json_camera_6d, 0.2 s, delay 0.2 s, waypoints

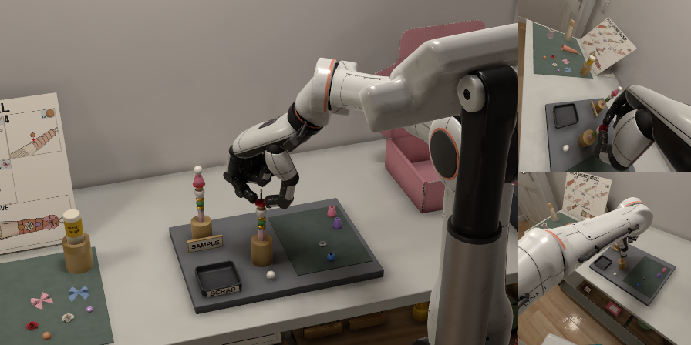R 4 57 1577, 3 86 52, -85 -25 46, 5, tips 24 47 155, 25 84 157, 9 62 100, -14 58 89, -30 56 81. Camera 1016, -3 -85 -52
{"arm": {"position": [0.004, 0.057, 1.577], "rotation": [-0.519, 0.454, -0.724, -0.854, -0.246, 0.458], "gripper": 0.005, "thumb": [0.024, 0.047, 0.155], "index": [0.025, 0.084, 0.157], "middle": [0.009, 0.062, 0.100], "ring": [-0.014, 0.058, 0.089], "little": [-0.030, 0.056, 0.081]}}

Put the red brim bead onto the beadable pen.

{"arm": {"position": [0.004, 0.058, 1.577], "rotation": [-0.520, 0.454, -0.723, -0.853, -0.248, 0.459], "gripper": 0.038, "thumb": [0.025, 0.019, 0.175], "index": [0.020, 0.121, 0.178], "middle": [0.008, 0.062, 0.102], "ring": [-0.014, 0.058, 0.090], "little": [-0.030, 0.056, 0.081]}}
